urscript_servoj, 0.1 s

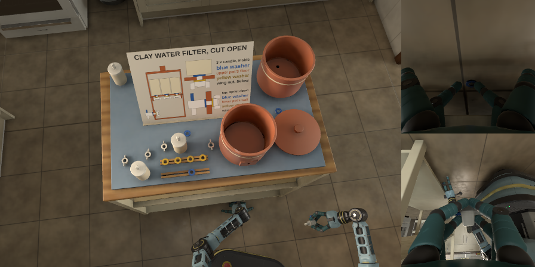R joints 46 63 -47 85 -65 95 -3, 433 -280 325, -25 65 -72, -94 -33 3, 0, tips 19 -5 130, 19 8 130, -19 18 131, -19 -18 131. L joints 21 9 -51 67 7 -66 -27, 473 95 15, 30 8 -95, -28 96 0, 112, tips 18 92 115, 19 -92 115, -19 -19 131, -19 20 131. Torso joints 90. Base. Camera 262 277 1941, 31 6 -95, 19 -98 0
servoj([0.8034, 1.1005, -0.8246, 1.4749, -1.1293, 1.6541, -0.0465]) # right
rq_move(255) # right
set_thumb([0.019, -0.005, 0.130]) # right
set_index([0.019, 0.008, 0.130]) # right
set_middle([-0.019, 0.018, 0.131]) # right
set_ring([-0.019, -0.018, 0.131]) # right
servoj([0.3711, 0.1641, -0.8909, 1.1685, 0.1136, -1.1497, -0.4659]) # left
rq_move(0) # left
set_thumb([0.018, 0.092, 0.115]) # left
set_index([0.019, -0.092, 0.115]) # left
set_middle([-0.019, -0.019, 0.131]) # left
set_ring([-0.019, 0.020, 0.131]) # left
set_torso([0.090])
set_base([0.000, 0.000, 0.0000])

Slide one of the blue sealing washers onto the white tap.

set_thumb([0.019, -0.003, 0.129]) # right
set_index([0.019, 0.004, 0.129]) # right
set_middle([-0.019, 0.012, 0.130]) # right
set_ring([-0.019, -0.013, 0.130]) # right
servoj([0.3682, 0.1673, -0.8928, 1.1717, 0.1053, -1.1446, -0.4602]) # left
set_index([0.019, -0.093, 0.114]) # left
set_middle([-0.019, -0.019, 0.132]) # left
set_ring([-0.019, 0.019, 0.131]) # left
set_base([0.000, 0.000, 0.0001])
